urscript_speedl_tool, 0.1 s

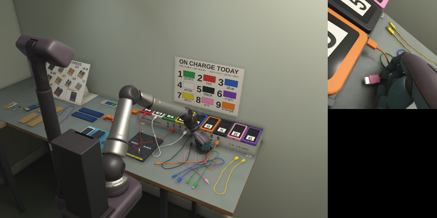R 223 983 1262, 0 100 0, 83 0 -56, 6, tips 17 32 107, 18 62 108, 7 44 74, -10 40 66, -21 39 59. Base. Camera 1802, 0 49 87, 100 0 0

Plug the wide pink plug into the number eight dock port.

speedl(in_tool([0.001, -0.001, -0.033, 0.00, -0.01, -0.41]), a=5)
rq_move(236)
set_thumb([0.000, 0.000, 0.000])
set_index([0.000, 0.000, 0.000])
set_middle([0.000, 0.000, 0.000])
set_ring([0.000, 0.000, 0.000])
set_little([0.000, 0.000, 0.000])
set_base([0.000, 0.000, 0.00])
